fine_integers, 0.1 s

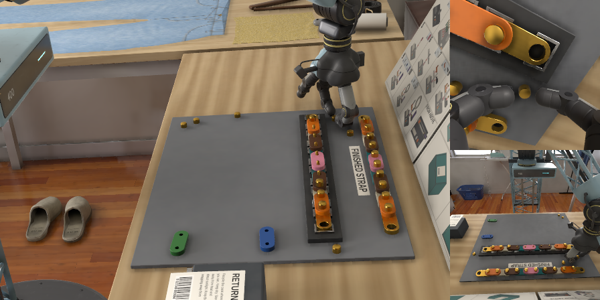R 806 219 774, -3 6 -100, -38 92 7, 24, tips 0 -25 157, 30 124 157, 0 22 160, -30 125 157. Camera 714 -1305 1512, -10 88 -47, 99 6 -9
80628,21947,77395,6089,-30591,-1049,2364,0,-2464,15740,3034,12434,15696,0,2230,15997,-3034,12479,15666

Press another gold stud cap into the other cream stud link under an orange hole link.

80615,21946,77423,6094,-30595,-1047,1443,0,-1966,15740,3034,12467,15667,0,1733,15997,-3034,12573,15671
